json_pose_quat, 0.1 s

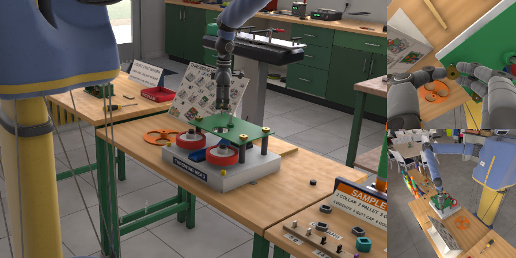R 647 -129 945, 0 0 -100, -59 -81 0, 16, tips 0 -20 157, 15 19 159, -15 18 159. Base. Camera -515 -1518 1548, 55 75 -36, 81 -58 3
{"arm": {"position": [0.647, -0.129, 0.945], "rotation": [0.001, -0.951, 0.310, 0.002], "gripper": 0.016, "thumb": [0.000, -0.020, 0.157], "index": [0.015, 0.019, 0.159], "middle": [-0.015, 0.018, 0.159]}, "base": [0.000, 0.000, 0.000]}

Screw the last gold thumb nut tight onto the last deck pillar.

{"arm": {"position": [0.648, -0.128, 0.942], "rotation": [0.001, -0.950, 0.311, 0.001], "gripper": 0.001, "thumb": [0.000, -0.009, 0.152], "index": [0.015, 0.009, 0.154], "middle": [-0.015, 0.008, 0.154]}}
